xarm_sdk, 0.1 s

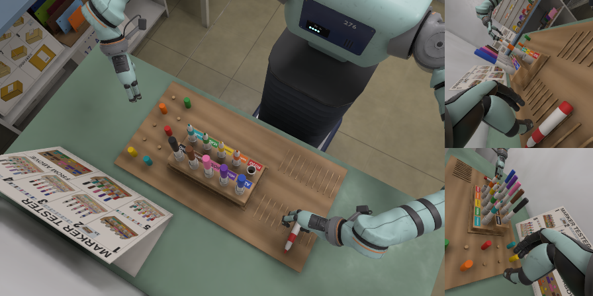R 514 -363 180, 0 0 -100, 69 72 0, 30, tips 13 18 105, 18 61 106, 4 61 105. L 574 177 74, 19 -14 -97, -11 98 -16, 26, tips 13 -20 104, 18 -59 106, 3 -59 105. Base. Camera 747 77 922, -28 -20 -94, -54 84 -2
right.set_servo_cartesian([514.3, -363.3, 180.1, 180.0, 0.1, 136.0])
right.set_gripper_position(321)
right.move_thumb(12.8, 17.7, 104.5)
right.move_index(17.6, 60.9, 105.7)
right.move_middle(3.6, 60.7, 105.3)
left.set_servo_cartesian([574.3, 177.5, 74.0, -170.5, 9.9, -172.0])
left.set_gripper_position(278)
left.move_thumb(12.7, -20.0, 104.0)
left.move_index(18.0, -59.0, 105.9)
left.move_middle(3.0, -58.8, 104.8)
base.move(0.0, 0.0, 0.0)

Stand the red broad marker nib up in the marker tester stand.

right.set_servo_cartesian([514.4, -363.3, 180.0, 180.0, 0.1, 136.0])
right.set_gripper_position(320)
right.move_thumb(13.0, 18.5, 103.9)
right.move_index(17.4, 60.2, 105.5)
right.move_middle(3.6, 60.8, 105.3)
left.set_servo_cartesian([588.7, 188.7, 62.2, -170.4, 2.7, -175.4])
left.set_gripper_position(282)
left.move_thumb(12.8, -20.0, 104.0)
